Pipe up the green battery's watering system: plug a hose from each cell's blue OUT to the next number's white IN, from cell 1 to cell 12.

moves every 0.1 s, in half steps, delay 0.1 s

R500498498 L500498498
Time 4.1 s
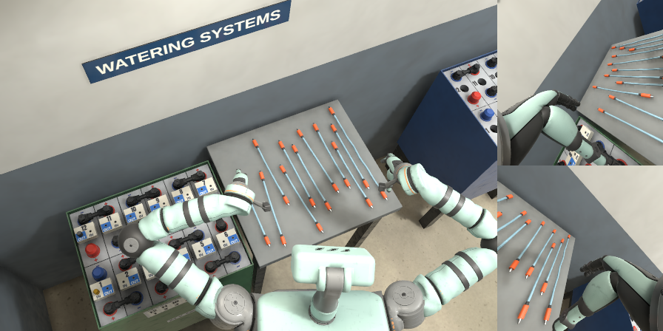C564 R614843411500600500498500600081t513490603i518589604m503590605e674813344 L500829389500600500502500400081t513510603i518411604m503410605e431804343

hold
R500500498e498496502 L500500498e500498500
Re498490498 Le500492498
Re498484498 Le498488496
Re498480496 Le497484494
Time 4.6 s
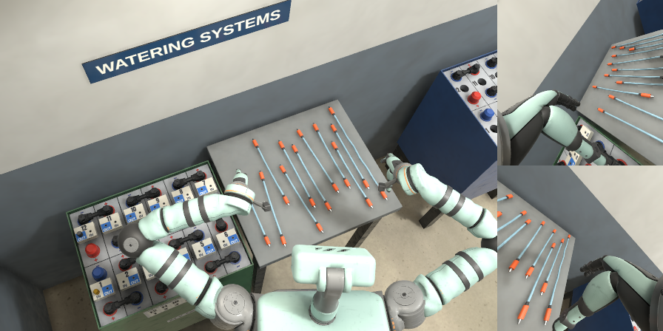C564 R614843411500600500498500600081t513490603i518589604m503590605e674812343 L500829389500600500502500400081t513510603i518411604m503410605e431803343

Re498480496 Le497484494
Re496480498 Le500484496
Re496480498 Le500484496
R500498500e496482498 L500498498e500486496
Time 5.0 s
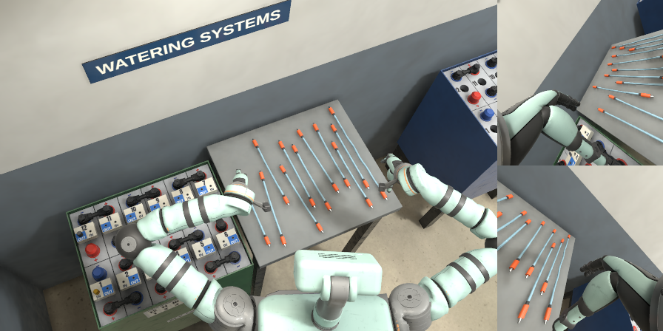C564 R614843411500600500498500600081t513490603i518589604m503590605e674805342 L500829389500600500502500400081t513510603i518411604m503410605e431798340

R500496498e496486498 Le500488498
Re498490498 L500496498e500492498
R500496496 L500496498
R500496498
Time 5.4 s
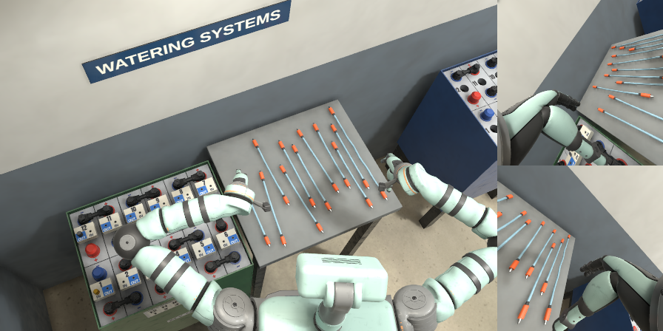C564 R614843411500600500498500600081t513490603i518589604m503590605e674803341 L500829389500600500502500400081t513510603i518411604m503410605e431795340

hold
hold
hold
hold
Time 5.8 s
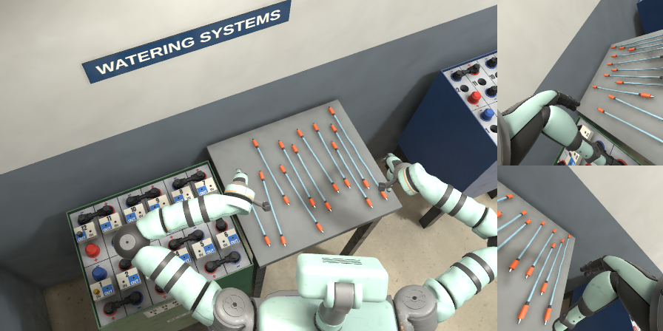C564 R614843411500600500498500600081t513490603i518589604m503590605e674803341 L500829389500600500502500400081t513510603i518411604m503410605e431796340

hold
Li499500500m500511500
Li497500500m500533492
Li496500500m501548473
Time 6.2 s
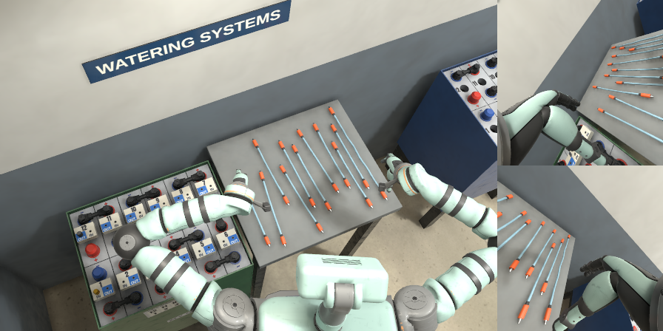C564 R614843411500600500498500600081t513490603i518589604m503590605e674803341 L500829389500600500502500400081t513510603i517411604m503417605e431795340

Li496500500m502540461
Lm502520466
hold
hold
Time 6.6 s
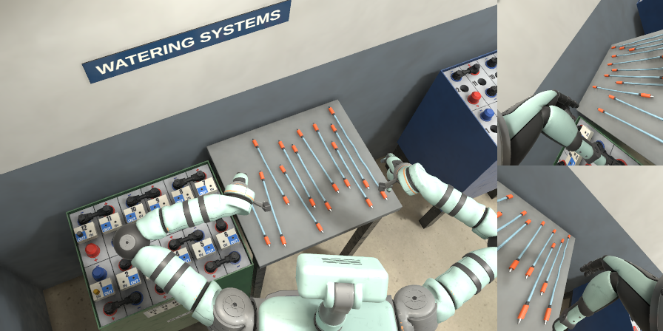C564 R614843411500600500498500600081t513490603i518589604m503590605e674803341 L500829389500600500502500400060t513510603i513412604m505463566e431795340

hold
hold
Ri499500500m500489500
Ri497500500m500467492
Ri496500500m501452473
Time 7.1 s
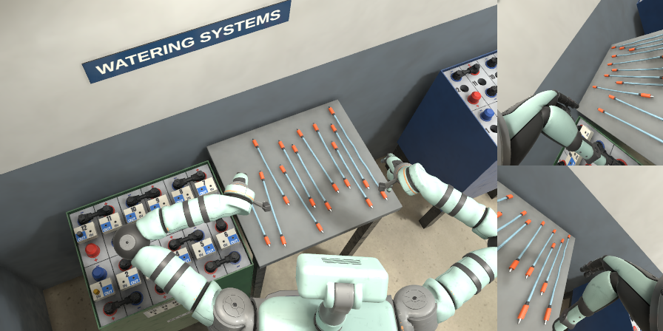C564 R614843411500600500498500600081t513490603i517589604m503583605e674803341 L500829389500600500502500400060t513510603i513412604m505463563e431795340

Ri496500500m502460461
Rm502480466
hold
hold
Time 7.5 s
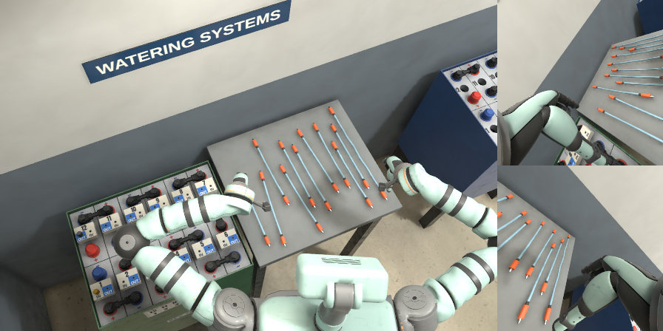C564 R614843411500600500498500600060t513489603i513588604m505537564e674803341 L500829389500600500502500400060t513510603i513412604m505463563e431795340

hold
hold
R494498497498500504500
R481500494497502512500
R467502491494504523500e498506504
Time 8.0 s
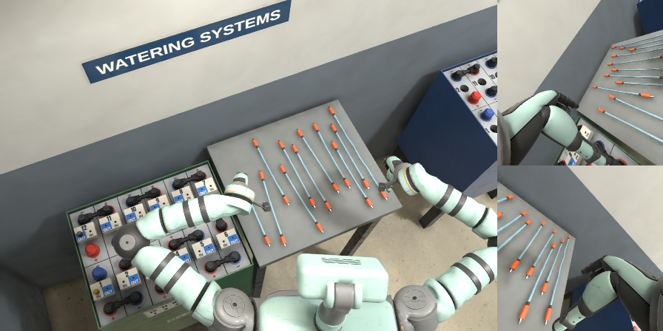C564 R613843411497600499498501600060t513490603i513588604m505537563e674804341 L500829389500600500502500400060t513510603i513412604m505463563e431795340

R455504488489506533500e498504504
R440502484486508544500e497508506
R428496481481512554500e493514511
R417488478474516565500e497518508
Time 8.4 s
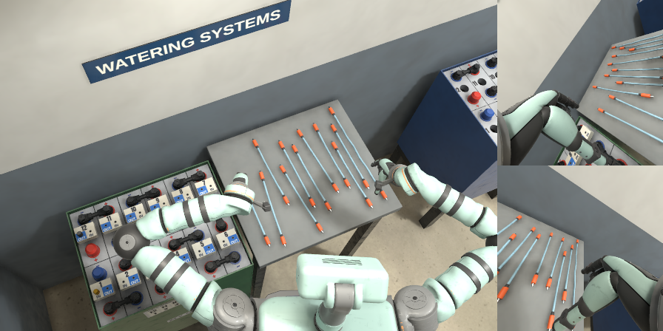C564 R601844408470595491502510599060t513490603i513588604m505537563e673805342 L500829389500600500502500400060t513510603i513412604m505463563e431795340

R409478477465522576500e497518508
R407462477456528585500e493518511
R410444481447532592500e493520511
R418430488435536597500e493526511
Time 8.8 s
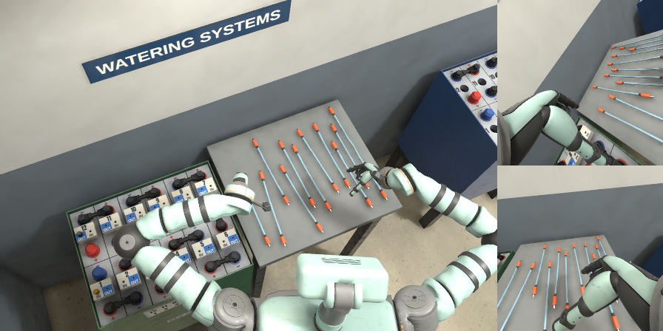C564 R582838403426564479506536593060t513490603i513588604m505537563e672807344 L500829389500600500502500400060t513510603i513412604m505463563e431795340

R432416503421540602500e493528511
R450410519410544607500e491530511
R476412539400546610500e489532511
R499422556390546611500e489534511
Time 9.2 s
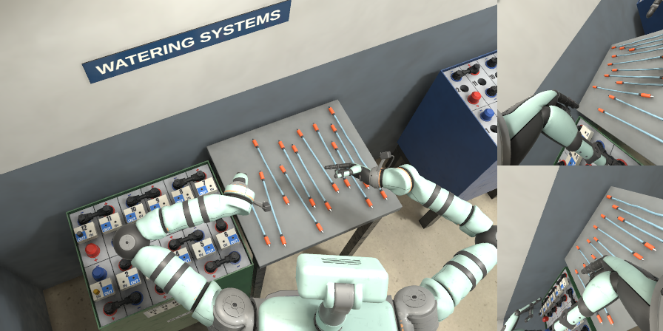C564 R566819404401485493484580558060t513490603i513588604m505537563e670812346 L500829389500600500502500400060t513510603i513412604m505463563e431795340

R515442569380544612500e485534513
R513468569372538613500
R506496564370532611500
R501522556370530607500
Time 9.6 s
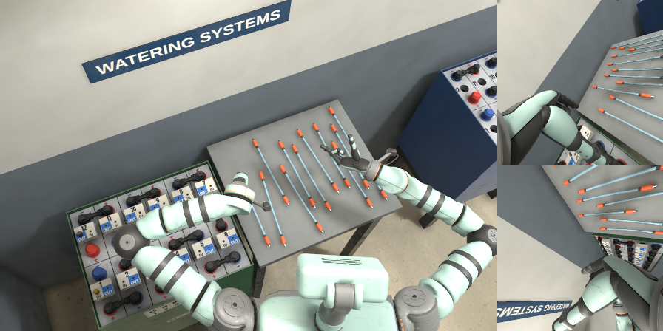C564 R569805421447441561425566499060t513489603i513588604m505537563e667818349 L500829389500600500502500400060t513510603i513412604m505463563e431795339

R509542549371534603500e469516529
R530552545379544598500e478504522
R556552535392556591500e487494513
R568552518401562582500e493486509
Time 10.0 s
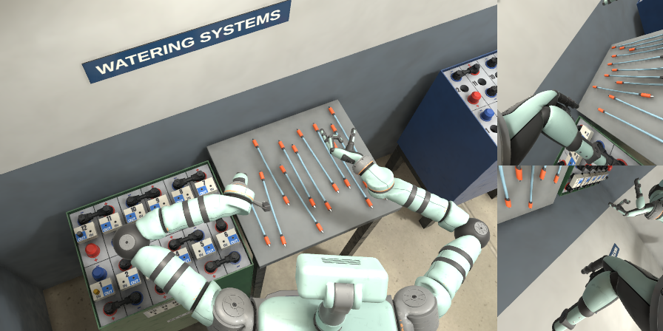C564 R575818435502515599403476506060t513489603i513588604m505537563e661820355 L500829389500600500502500400060t513510603i513412604m505463563e431795340

R564554500411564575500e495486507
R557554482420566566500e495488507
R549548471431564555500e495488507
R543540462440560544500e495488507
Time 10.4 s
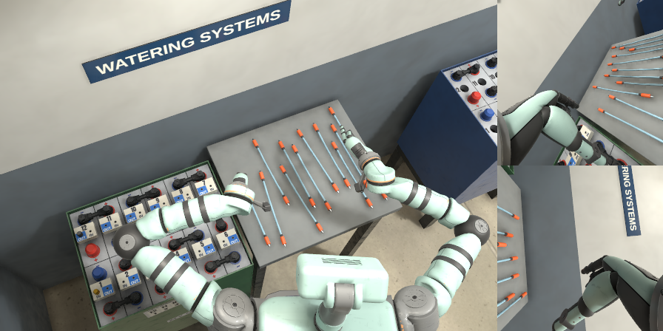C564 R588830435516572567437455563060t513489603i513588604m505537563e661818356 L500829389500600500502500400060t513510603i513412604m505463563e431795339

R536532458447558535500
R532524457456552526500
R528516459464546520500
R523508464471538513500e495494507
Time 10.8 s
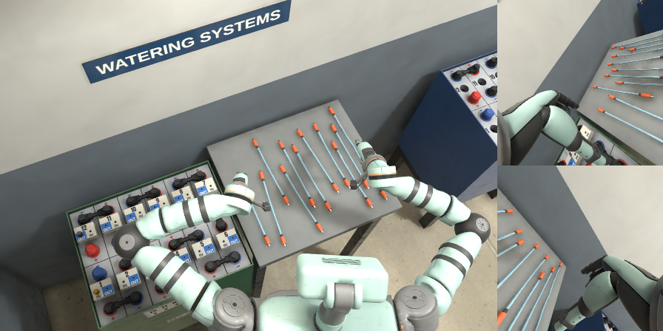C564 R596840425512596527482476595060t513489603i513588604m505537563e660816357 L500829389500600500502500400060t513510603i513412604m505463563e431795339

R519504468479530508500e494500505
R514502475482524506500e496498504
R510500481488518503500e496496504
R507500487492512503500e498500502
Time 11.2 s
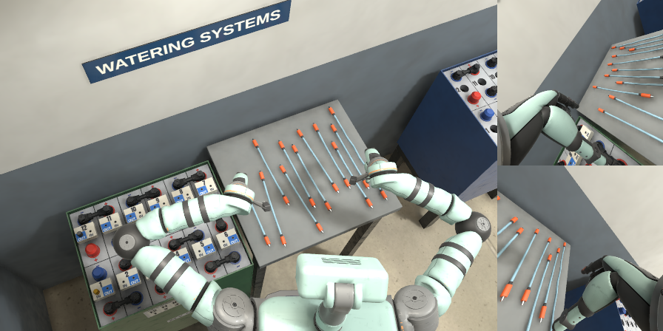C564 R600842418508599507507493599060t513489603i513588604m505537563e660815357 L500829389500600500502500400060t513510603i513412604m505463563e431795340

hold
hold
hold
R500496498
hold
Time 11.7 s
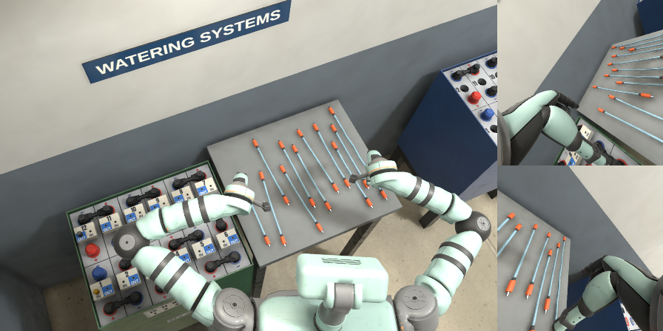C564 R601842416507600503512496599060t513489603i513588604m505537563e660814357 L500829389500600500502500400060t513510603i513412604m505463563e431795340

hold
R500494496
hold
R502494496
hold
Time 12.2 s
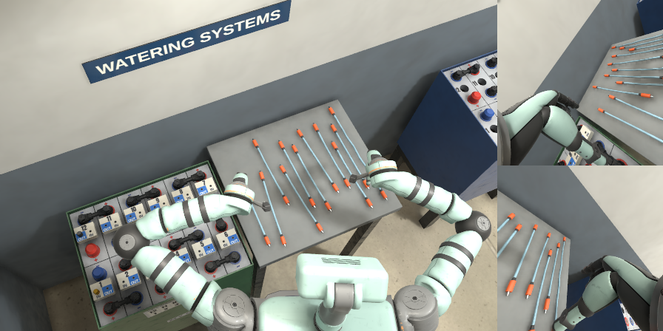C564 R601842416507600503512496599060t513489603i513588604m505537563e660814357 L500829389500600500502500400060t513510603i513412604m505463563e431795340

hold
R500498498t500502501i500497501 L504518496498508498500t500498501i500503501
Rt500508501i500492501 L507540493498518498500t500492501i500508501
Rt500511501i500488501 L507554493496526496500t500489501i500512501
